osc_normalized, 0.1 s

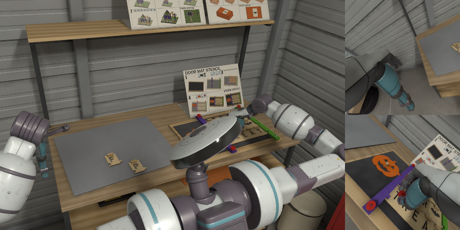R 607 -513 89, 1 0 -100, 95 32 1, 13, tips 22 41 152, 30 77 155, 6 72 153. L 455 476 303, 0 1 -100, -97 -26 0, 119, tips 21 14 152, 30 -130 154, 6 -130 154. Base. Camera -449 439 1021, 75 -40 -53, -44 -90 6

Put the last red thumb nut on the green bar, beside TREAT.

[-0.048, -0.142, 0.001, 0.000, 0.004, 0.014, 1.00, 0.000, 0.000, 0.000, 0.000, 0.000, 0.000, 0.000, 0.000, 0.000, 0.000, 0.000, 0.000, 0.000, 0.000, 0.000, -1.00, 0.000, 0.000, 0.000, 0.000, 0.000, 0.000, 0.000, 0.000, 0.000, 0.000, 0.000, 0.000]
